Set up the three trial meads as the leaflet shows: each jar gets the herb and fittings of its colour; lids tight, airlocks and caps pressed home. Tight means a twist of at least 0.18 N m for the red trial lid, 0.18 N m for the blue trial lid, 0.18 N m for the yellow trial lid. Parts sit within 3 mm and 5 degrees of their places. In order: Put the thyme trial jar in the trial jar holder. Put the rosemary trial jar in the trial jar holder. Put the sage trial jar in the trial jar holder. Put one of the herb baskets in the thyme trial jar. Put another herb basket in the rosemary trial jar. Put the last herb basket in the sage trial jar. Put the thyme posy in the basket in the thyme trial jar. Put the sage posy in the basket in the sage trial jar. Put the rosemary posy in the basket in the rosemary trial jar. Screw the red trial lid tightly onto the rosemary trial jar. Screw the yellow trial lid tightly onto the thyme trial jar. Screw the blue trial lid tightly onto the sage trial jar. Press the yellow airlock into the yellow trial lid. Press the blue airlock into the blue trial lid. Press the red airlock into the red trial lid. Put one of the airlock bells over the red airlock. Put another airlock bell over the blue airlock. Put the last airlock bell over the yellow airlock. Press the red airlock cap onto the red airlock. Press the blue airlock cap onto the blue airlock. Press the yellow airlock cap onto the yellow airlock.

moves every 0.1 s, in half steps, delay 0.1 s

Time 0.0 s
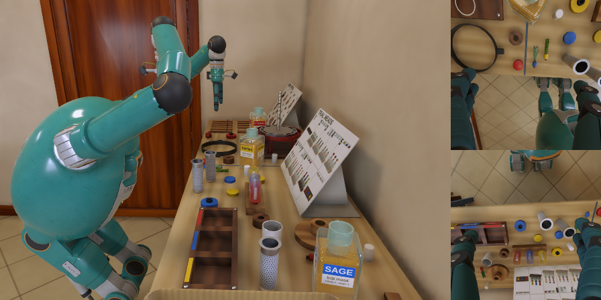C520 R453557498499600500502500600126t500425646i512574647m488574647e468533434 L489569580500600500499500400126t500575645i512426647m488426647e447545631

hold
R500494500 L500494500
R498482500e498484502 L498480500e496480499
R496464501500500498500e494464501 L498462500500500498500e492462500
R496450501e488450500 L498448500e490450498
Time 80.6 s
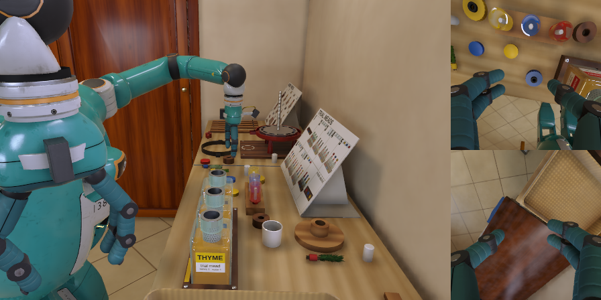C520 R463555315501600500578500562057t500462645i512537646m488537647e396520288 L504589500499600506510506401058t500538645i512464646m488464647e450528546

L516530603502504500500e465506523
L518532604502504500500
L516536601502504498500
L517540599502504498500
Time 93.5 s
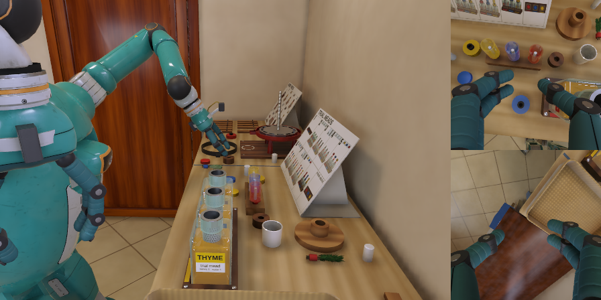C520 R451555324501600500578500562057t500462645i512537646m488537647e385520297 L497588493551586502505500400032t500525645i512476647m488476647e431508551

L510536604500504531500
L510540602500504531500
L510542600500504529500
L509546600500504529500
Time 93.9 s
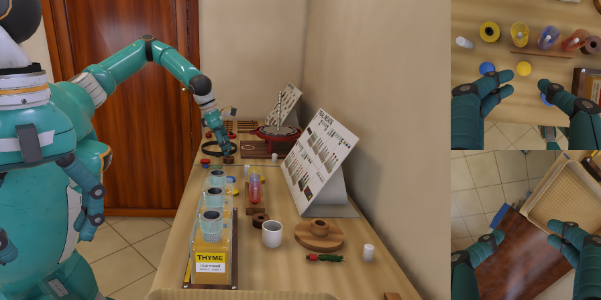C520 R451555324501600500578500562057t500462645i512537646m488537647e385519297 L499597516530595500502499400032t500525645i512476647m488476647e426515558

L508556591500504529500
L509568577500504529500
L507576555501504527500
L503572525502502521500
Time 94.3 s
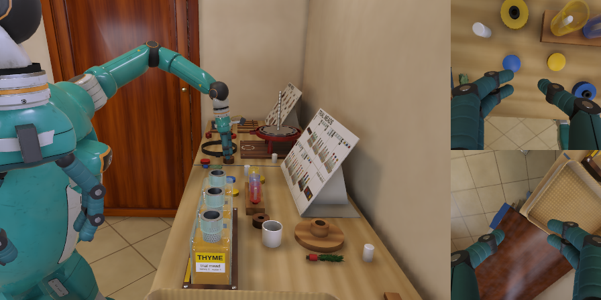C520 R451555325501600500578500562057t500462645i512537646m488537647e385519297 L500611534508600499500499400032t500525645i512476647m488476647e433521556

L501550504502502513500
L500520498
L500504500
L500500500502500500500
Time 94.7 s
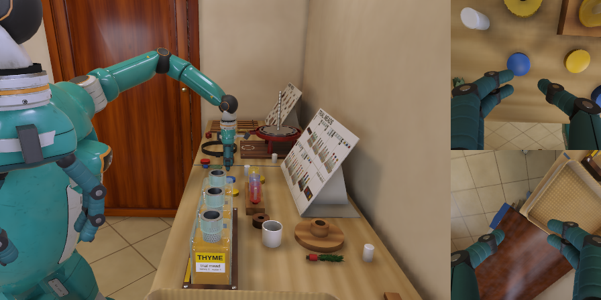C520 R452555324501600500578500562057t500462645i512537646m488537647e385519297 L500619536500600499499499400032t500525645i512476647m488476647e438524554

L500500500
hold
B500501500
B498506500
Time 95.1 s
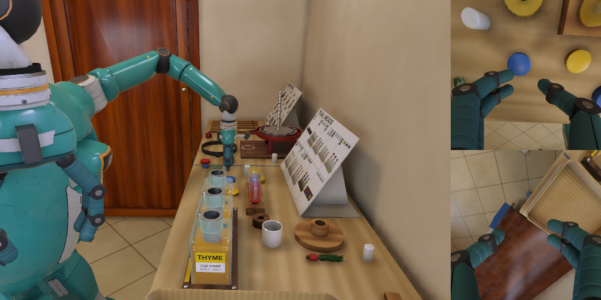C520 R451555324501600500578500562057t500462645i512537646m488537647e385519298 L500619536500600500499500400032t500525645i512476647m488476647e438524554

B496513500
B494520499
B492526499
B490530499
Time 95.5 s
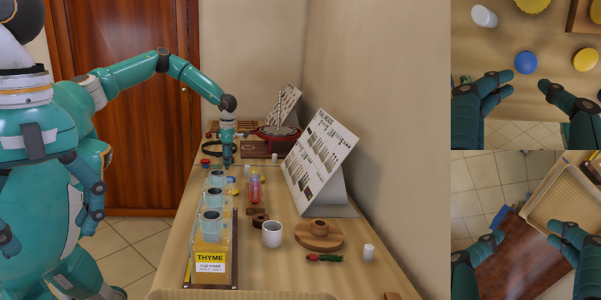C520 R450555329501600500578500562057t500462645i512537646m488537647e383519302 L499619541500600500499500400032t500525645i512476647m488476647e437524559

B490532500
B490533499
B490533499
B490532499
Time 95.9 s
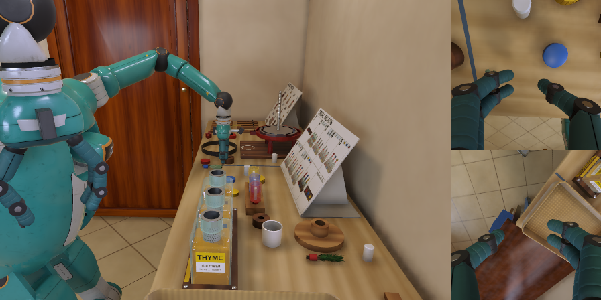C520 R446555343501600500578500562057t500462645i512537646m488537647e379519316 L495619555500600500498500400032t500525645i512476647m488476647e433524573

B491529500
B492524500
B494518499
B496512499
